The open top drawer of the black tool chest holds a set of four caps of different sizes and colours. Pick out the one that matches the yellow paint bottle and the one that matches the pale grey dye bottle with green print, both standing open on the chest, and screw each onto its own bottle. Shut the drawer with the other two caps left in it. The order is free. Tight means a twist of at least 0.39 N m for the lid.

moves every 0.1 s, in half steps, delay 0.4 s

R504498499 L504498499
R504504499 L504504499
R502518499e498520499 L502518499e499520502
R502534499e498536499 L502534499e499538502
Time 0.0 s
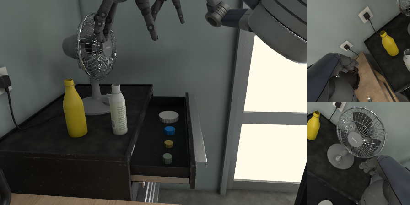C522 R512507478500600500401500511096t515488623i521606624m504606625r487607622l472604602e576503526 L485511379500600500599500489096t515512623i521394624m504394625r487393622l472396602e542499315

R502546499e498546501 L502546499e498546501
R502546499e501544502 L502546499e499544498
R502540499e500540500 L502540499e500540500
R504538499e498542499 L504538499e499542502
R504534499e497538497 L504534499e499540502
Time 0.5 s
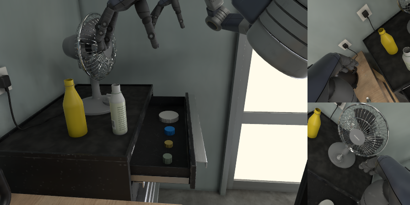C522 R512515478500600500401500511096t515488623i521606624m504606625r487607622l472604602e576510526 L485519379500600500599500489096t515512623i521394624m504394625r487393622l472396602e542506315

R504522499e497528497 L502524499e499530504
hold
R502500499
hold
L504500499
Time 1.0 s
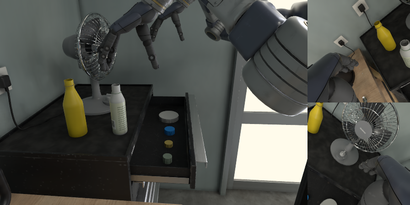C522 R512524478500600500401500511096t515488623i521606624m504606625r487607622l472604602e576520526 L485528379500600500599500489096t515512623i521394624m504394625r487393622l472396602e542516315

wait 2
Ri501500500r500495501
Rm501500500r500472499l501485506
Ri502500500m502500500r501440477l505454502
Rr502442452l507437477
Rr505468448l506454454
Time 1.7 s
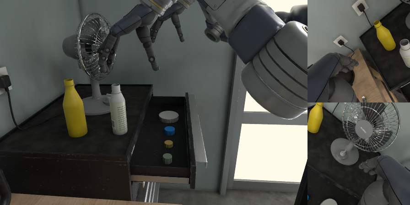C522 R512524478500600500401500511096t515488623i521606624m504606625r487607622l472604602e576520526 L485528379500600500599500489096t515512623i521394624m504394625r487393622l472396602e542516316

Rr502494469l504483458
Rr500500490l500500480
Rr500500498l500502495
R503504495500498500500t500506501i500490501m500493500r500500499l501501498 L500502500502500501500t500496501i500505501m500505500r500505500l500503502
R502516487500492500500t500512501i500485501m500488500e507498504 L492510502511498503500
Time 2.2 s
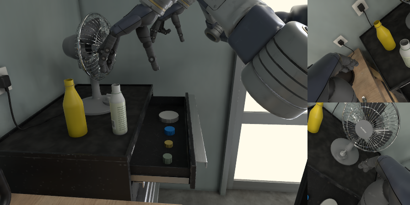C522 R512524478500600500401500511096t515488623i523606624m506606625r490539572l478537572e576520526 L485528379500600500599500489096t515512623i521394624m504394625r487393622l472396602e542516316

R501530475500486500500t500513501i501487500m500488500e513502509 L481518505521494502500t500496501i500506501m500505500r500505500l500503502
R502546464500478500500t500513500i501489500m500488500e501522504 L472528510530492504500t500496501i500502500m500501500r500504500l500503502
R499560454500472500500t500512500i500488500m500488500e492544502 L462538513537490506500t500488502i500505501m500502500
R500570448501468502500t500512500i500495500m500488500 L456544515544488508500t500497500i500501500m500501500
R501574444501466502500t500505500i500495500m501495500 L452548516546486510500t500492501i500504501m500503500
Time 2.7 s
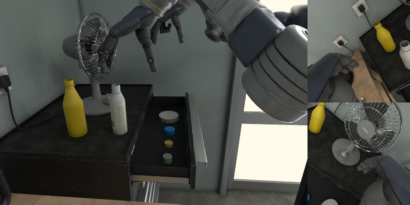C522 R512528475500600500400500505079t515499624i523591625m506595625r490540567l479539560e577520527 L482530380499600508600502491094t515508624i521400625m504399625r488398622l472399604e542520314

R500574442498466501500t500504500m501495500 L453550518548488509500t500505499i500498499m500501500
R501574444498466501500t500504500i500496500r500500499l500500499 L455550517548488509500m500501500
R501574444500466500500t500501500i500499500m500498500 L455550517548486509500e520590511
R501574446500466500500t500506499i500496499m499496499 L454550520548486509500i500499500
R501576444500466500500t500499500i500501500m499500500 L452550520548488509500
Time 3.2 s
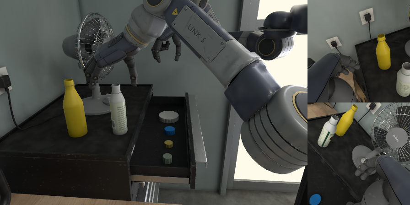C522 R511547461500600500403500475054t515512624i524580625m507582625r490540567l479539560e574535526 L469542386490587547599509505082t515500625i521404626m504401625r488401622l472402606e544543312

R501576444498466501500t500499500i500501500m500501500 L452550520548488509500
R501574446499466502500 L454552521548486507500
R502574449501468502500 L454554521548486507500
R501574458500474500500 L455552523548488509500e516554548
R502570470498480501500 L457550523546488510500e509538545
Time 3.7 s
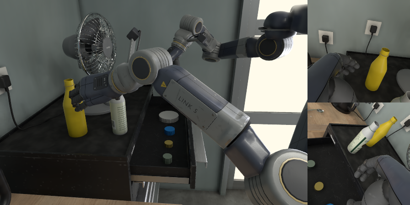C522 R511567447501600500415501447047t515516624i524578625m506578625r490540566l479539559e571550520 L456554392478560577597511520089t515505625i521401625m504401625r488401622l472402606e550568319

R502560485 L460544522541488507500
R503550495500498500500 L466536518535490507500e497520547
R502540499 L475528513526492505500e499524554
R501528502 L482522509520492503500e501522556
R502514501 L491510505511496501500
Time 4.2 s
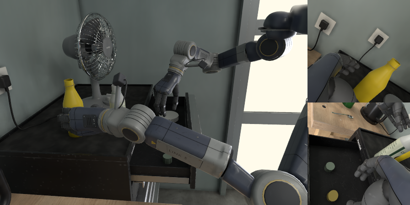C522 R511587435500600500431500428050t515515624i524579625m506580625r490540566l479539559e571562515 L442567399465519592594505534088t515505625i521401625m504401625r488401622l472402606e554581331

hold
L504496499
hold
hold
hold
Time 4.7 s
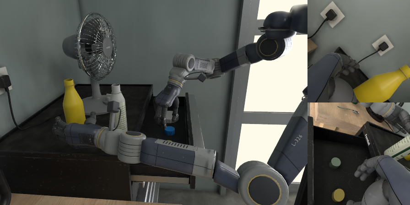C522 R511596435500600500431500427050t515515624i524579625m506580625r490540566l479539559e573565515 L436573402460500592592500540088t515505625i521401625m504401625r488401622l472402606e554586341

R502498499 L504494501
R502496499 L506494500
hold
R504498499 L504496499
hold
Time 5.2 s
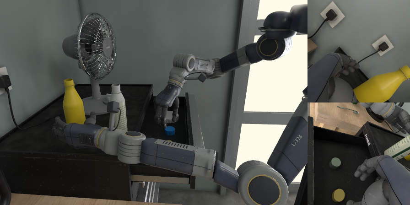C522 R511596435500600500431500427050t515515624i524579625m506580625r490540566l479539559e573565515 L436573402460500592592500540088t515505625i521401625m504401625r488401622l472402606e554586341

hold
R502514499 L498496513
R502530499 L493496525
R502544501 L488494537
R502552501 L485494544
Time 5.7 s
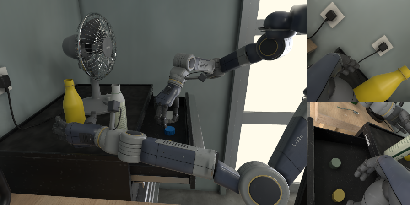C522 R511596435500600500431500427050t515515624i524579625m506580625r490540566l479539559e573565515 L437572402460500592592500540088t515505625i521401625m504401625r488401622l472402606e554586341

R502550501e516520498 L485496544
R502544501e512516499 L484496540
R502538499e511516495 L486496537
R502534499e511514495 L486496537
R502530499 L486498537
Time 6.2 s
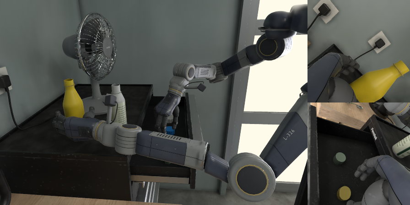C522 R511609435500600500431500427050t515514624i524579625m506580625r490540566l479539559e577571513 L432572413460500592592500540088t515505625i521401625m504401625r488401622l472402606e549583348

R504528499 L488498537
R502522499 L490498530
R502516499 L493498521
R502508499 L499496511
Ll500498499
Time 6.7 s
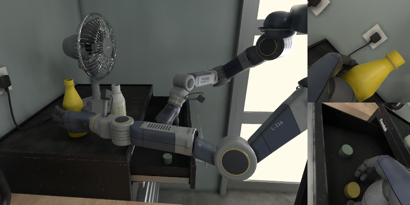C522 R511618435500600500431500427050t515514624i524579625m506580625r490540566l479539559e580575512 L427572423460500592592500540088t515505625i521401625m504401625r488401622l472402606e546579361

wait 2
L503498497l500499500
Lt500492500i500505500m500507500r500508500l500506503
Lt499481501i500514502m500514500r499514501l497507503
Lt499469501i502515502m499510502r497514501l497509503
Lt499469499i503515501m499514499r497514500l498506502
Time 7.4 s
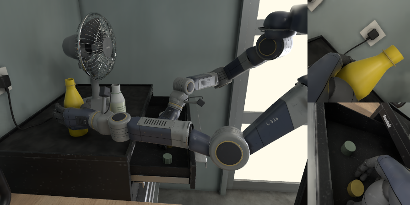C522 R511619436500600500431500427050t515514624i524579625m506580625r490540566l479539559e581576512 L426571426460500592592500540089t515505625i521401625m504401625r488401622l472401605e545578365

Lt500495499i502515500m500514498r499514499l500507502
Lt499502498i502515499m500514497r501514498l501511502
Lt495500498i502515498m501513496r501513498l501511502
Lt493494498i501514497m501513495r501511498l500505501
Lt493492499i499514497m501512495r501510498l499503501
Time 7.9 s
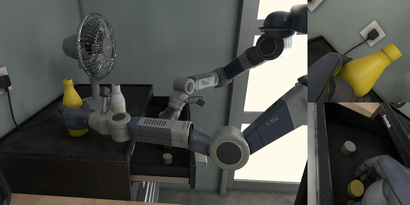C522 R511619436500600500431500427050t515514624i524579625m506580625r490540566l479539559e581576512 L426571426460500592592500540047t515480626i523417627m503419625r485420622l469410609e545578365

Li497513496m500512494r502510498l499504501
Lt497492500i496513496m500512494r502510497
hold
Lt502490500i498513495m501511493r501511496l500503500
Rt500504500i500496500m500496500 Lt503489501i498513495m501510494l501505500
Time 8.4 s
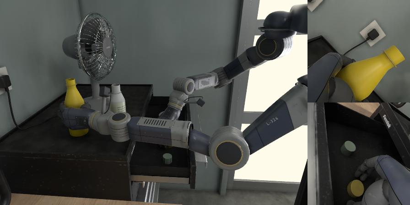C522 R511619436500600500431500427050t515514624i524579625m506580625r490540566l479539559e581576512 L426571426460500592592500540036t510488624i525435625m505438620r486437620l470418611e545578365

Rt500505500i500495500m500495500 L506494498t504488501i498513495l501505501
Rt500505500i500495500m500495500 L504488499t502487500i498512494m500506496r501505498l501505501
Rt500504500i500495500m500495500 L503476497t501486500i499512494r501504498l501505500
Rt500504500i500495500m500495500 L503468497t498486500l501505500
Ri500495500m500495500 L504470499
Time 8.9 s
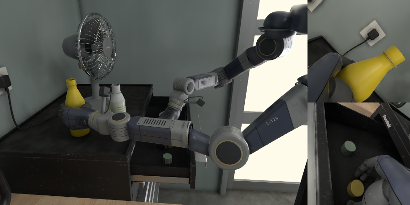C522 R511619436500600500431500427044t515517624i524576625m506576625r490540566l479539559e581576512 L426571426460500592592500540034t511492624i522443622m505444617r487445618l470424611e545578365

Rt500504500i500495500m500495500 L503474497
Rt500504500i500495500m500495500 L492474486t500487500m500506496r501504498l501503500
Rt500504500i500495500m500495500 L476474467m500507495r501506497
Rt500505499i499498499m500498499 L466482447t499486500m501508495r501507497
Rt501519495i499493498m500493497r500501498l500500498 L467488435500504500500m501508494r501507497l501503500
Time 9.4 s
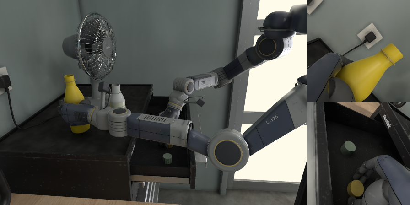C522 R511619436500600500431500427031t515523624i524568625m506569625r490540566l479539559e581576512 L426566426460500592592500540032t511492624i521445620m504444617r488446618l470427612e542575360

R504490499t503531489i498487495m499487494r500500497 L502486433498512501500t498486500
R508476498t503533488i498484495m499485494r500500497l501500497 L545482439498520501500t497486500e513518423
R512460497t503532488i498483495m499483493r500500497 L573484450499522498500e528532417
R514446498t503528490i498485496m500484494r500500497l501501498 L585484463499524498500e537534431
R516426499t502522493i498489497m500488495r500500497l500500498 L585484471500524500500e538530443
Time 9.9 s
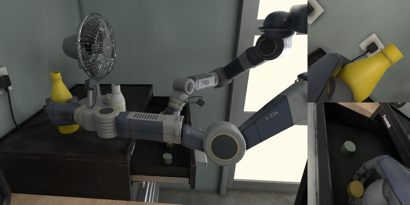C522 R511619436500600500431500427027t515525624i524566625m506567625r490541564l479539558e581576512 L419562413462499593593500538031t511492624i521445620m504445616r488447618l470428611e539570357

R520412498500498500500r500500497l500500498 L584486472500524500500e536526452
R521402494500494500500t502524492i498488496m500487495l500500498 L584486474500526500500e537522460
R518400491500488500500t502528490i498486495m500486494r499501498l500501498 L586486473500526500500e534520465
R508400483500472500500t503531489i497485495m499484494l500501498 L587490475500526500500e534518472
R495400476500458500500t503533488i497485495m499484493r500501498 L586496482500528500500e531516477
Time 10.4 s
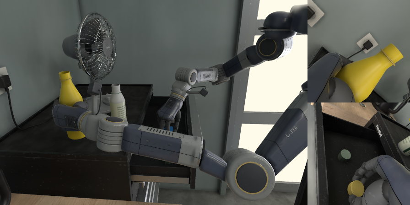C522 R514601435500600500432500427025t515526624i524565625m506567625r491540559l479540554e577569515 L441558401484500599599500516031t510492624i521446619m504446616r488447618l470428611e549580338

R484402471501446498500r500501499l500501499 L586500488500530500500e529514484
R479404469501438498500i498484495m500484493r500501499l500501499 L588504494500532500500e526514488
R476404467500436500500 L586510502500534500500e523514491
R478404467498436501500 L584518509500534500500e520512496
R477404465498434501500r500501499 L581524521501534502500e516512504
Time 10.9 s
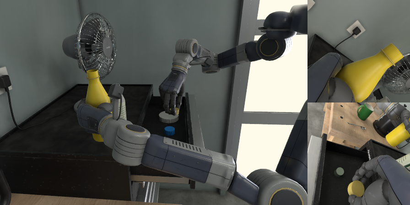C522 R515576431500600501452500412025t515526624i524565625m506566625r490541557l479541552e563553513 L463557395506500600600500494031t510492624i521446619m504446616r488447618l470428611e559586330

R477406465500434500500 L579530529501536502500e510510507
R478416459500440500500 L572534534500534500500
R477430450500444500500 L564536536500532500500
R483466440500462500500 L560534537498530501500
R491506432500482500500 L555532534498528501500
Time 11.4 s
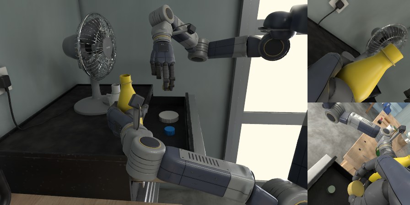C522 R508550421500600500513500401025t515526624i524565625m506566625r490542556l478542551e545533493 L486562397536500593593500464031t510492624i521446619m504446616r488447618l470428611e566590330

R494526443 L546526529500524500500
R497524459501500502500t502527491i497487496m500486495 L534518524500516500500
R498514480t502523493i498489497m500488496 L521508515498508501500
L510500505498504501500
R504500501m499488495
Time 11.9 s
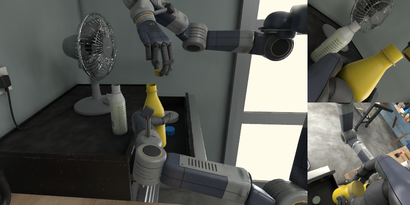C522 R503540405501600500548500413025t515526624i524565625m506566625r490543556l478542551e540523468 L504572405561500579579500439031t510492624i521446619m504446616r488447618l470428611e567592333

L502498499499500502500
hold
hold
hold
L503498503
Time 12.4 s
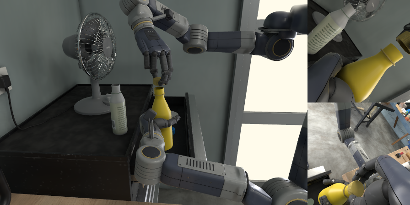C522 R502543401500600500548500412026t515525624i524565625m506567625r490543556l478542551e539524465 L507574407566500575575500434031t510492624i521446619m504446616r488447618l470428611e567593334

R505498505
hold
hold
L502498501
hold
L501496504501500502500
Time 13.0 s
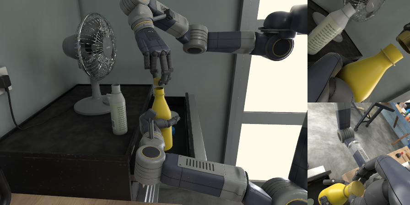C522 R502543401500600500548500412025t515525624i524565625m506567625r490543556l478542551e539524466 L507574407566500575575500434031t510492624i521446619m504446616r488447618l470428611e567593334

L498494509502500506500
L499492511503500510500
hold
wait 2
R504504499 L502498501
R504510499
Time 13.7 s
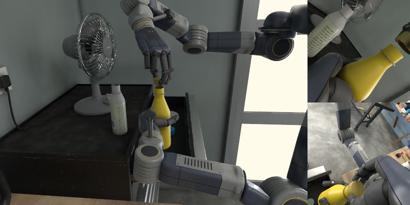C522 R502543401500600500548500412025t515525624i524565625m506567625r490543556l478542551e539524466 L506573409566501575575505434031t510492624i521446619m504446616r488447618l470428611e566592335

R502510499
R502508501e501500502
R504506501e501498504
R505506503
R503510503
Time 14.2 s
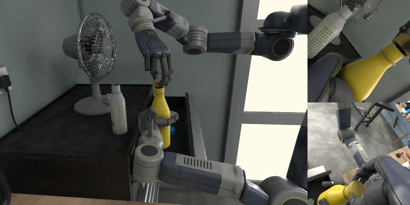C522 R502544400500600500548500412025t515525624i524565625m506567625r490543556l478542551e539525466 L506573409566501575575505434031t510492624i521446619m504446616r488447618l470428611e566592335

R502512501t502525492i497488496m500487495
R502514501t502528491i497486495m500486494
R503514503t503531489i497484494m500484493
R503512503t503532488
Rt504532488
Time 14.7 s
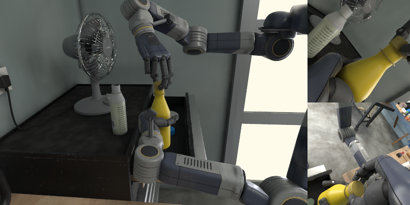C522 R502546400500600500548500412025t515526624i524565625m506567625r490543556l478542551e539525467 L506574409566501575575504434031t509492624i521446619m504446616r488447618l470428611e566593335

hold
hold
R503500503
R503490503
R505486503
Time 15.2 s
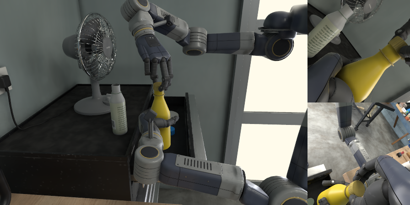C522 R502547400499600500548500412025t515526624i523565625m507567625r490543556l478542551e539526467 L507574409566500575575504434031t508492623i521446619m504446616r488448617l470428611e567593335

R505482503
R502484501t503525492i499487496m499487495
R502488501t502522493i499489496m499488495
hold
Rt502523493
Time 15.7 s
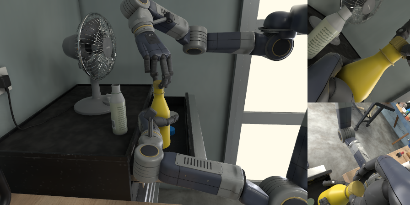C522 R502544401500600500548500412025t515526624i523565625m507567625r490543556l478542551e539524466 L506573409566501575575505434031t508492623i521446619m504446616r488448617l470428611e566592335

hold
hold
R504506501
R502512499
R501510502
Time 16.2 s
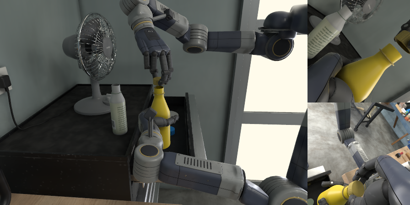C522 R502543401500600500548500412025t515525624i524565625m506567625r490543556l478542551e539523466 L506573409566501575575505434031t508492623i521446619m504446616r488448617l470428611e566592335

R502508501
R505508503
R505508503
R502508501
R502510501t503525492i498489497m500487495
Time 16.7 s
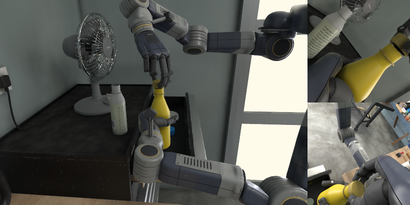C522 R502545400500600500548500412025t515525624i524565625m506566625r490543556l478542551e539525466 L506573409566501575575505434031t508492623i521446619m504446616r488448617l470428611e566592335

R504512501t503528490i498487496m499486494
R505514503t503531489i497485496m499484494
R503512503t503532488i497484495m499483493
hold
hold
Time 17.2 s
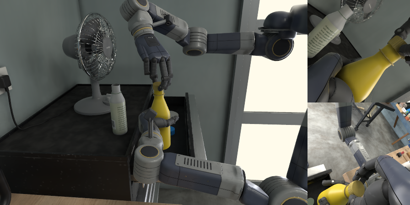C522 R502547400500600500548500412025t515526624i524565625m506567625r490543556l478542551e539526467 L506574409566501575575504434031t508492623i521446619m504446616r488448617l470428611e566593335

hold
R503494503
R502480506
hold
R504498501t503528490i498485495m500484493
R504506501t502522494i498489497m500487495
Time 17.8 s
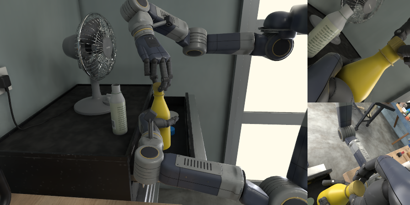C522 R502546400500600500548500412025t515526624i523565625m506567625r490543556l478542551e539526466 L506574409566500575575505434031t508492623i521446619m504446616r488448617l470428611e567593335

R503508503
R503510503t502522493
R504510501t502523493m500488495
R504508501e501500504
R502506501
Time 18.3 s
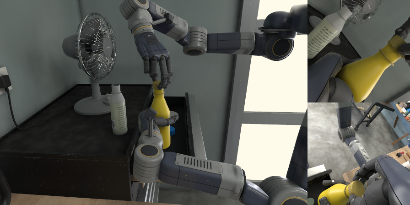C522 R502546401500600500548500412026t515525624i523565625m506566625r490543556l478542551e539526466 L506573409566501575575505434031t508492623i521446619m504446616r488448617l470429611e566592335

R502502501
hold
hold
R505502503500512500500t502528490i499486495m500486494 L502496501498496501500
R505502503500526500500t502531488i498484494m500484493 L502496501498492501500
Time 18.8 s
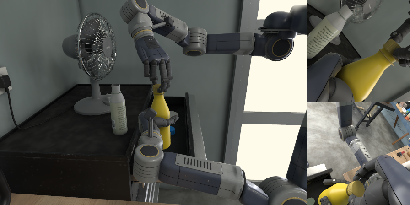C522 R502548401500600500548500412025t515525624i523565625m506566625r490543556l478542551e539526467 L506574409566501575575505434031t508492623i521446619m504446616r488448617l470429611e566593335

R502500501500542500500t503533488 L501496504498488501500
R502500501501554502500 L501496502499484502500
R502502501501564502500i498486495e510510557 L501496502499480502500
R502500501500570500500t505533487 L501496502498478501500
R502500501500574500500 L501496502498478501500
R502502501500574500500e514488542 L498496501499478502500e530514504
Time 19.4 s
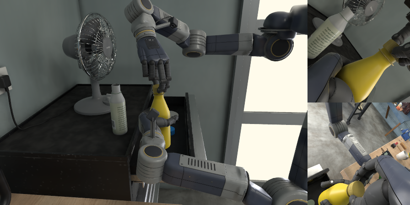C522 R502548400500600500520500402025t514525624i524564625m507566625r490543556l478542551e540530476 L506574409559501581581505441031t508492623i521446619m504446616r488448617l470429611e570595335

R502500501498572501500 L498496501501478502500
R502500501500572500500 L498496501501478502500
R501500502500574500500 L500498500498478501500
R500500500500574500500t504529490i497486496e502458493 L500498500498478501500
R502500499500572500500t504525491i497488496m499486494 L500496500499480502500
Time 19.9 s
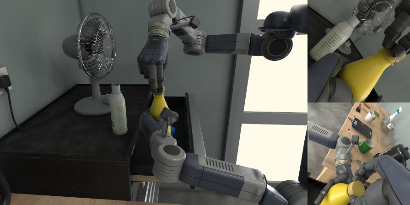C522 R502548400500600500453500412025t515526624i524565625m507567625r490543556l478542551e544528488 L504573410541501591591504459031t508492623i521446619m504446616r488448617l470429612e580599338

R502500501500572500500t503522493i498489497m499487495 L498496501501480502500
R501500502500574500500t503524492 L498498501500478500500
R500500500500572500500t502528491i498487496m499486495e493464448 L500498500498478501500
R502500499500566500500t502526491 L500498500499480502500
R502500501501560502500t502523493i498489497m499488496 L500496500501482502500
